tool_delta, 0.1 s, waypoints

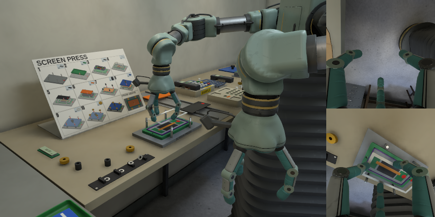R -6 350 908, 0 100 0, 65 0 76, 65, tips 0 -37 146, 37 19 146, -38 21 146. L 165 309 433, 1 100 -1, -12 1 99, 95, tips 0 55 146, 48 -28 146, -48 -27 147. Base. Camera 1229, 0 34 94, 100 0 0

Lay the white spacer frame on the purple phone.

R499501509500500500485t500501500i495499499m505498499 L500499500499501500499t500500500i500500500m500500500 B500500500
